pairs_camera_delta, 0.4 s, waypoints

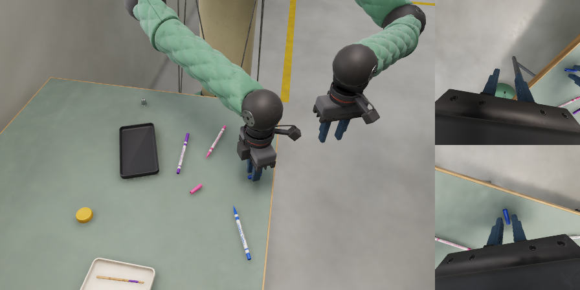R 92 70 875, -1 69 72, 33 69 -65, 19. L 287 -24 871, 0 69 73, -98 15 -15, 34. Camera 702, 0 -69 -72

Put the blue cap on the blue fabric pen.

R: position x=+0 y=+7 z=+7 rotation rx=-0.1 ry=+0.0 rz=-0.1 | L: position x=+0 y=+0 z=+0
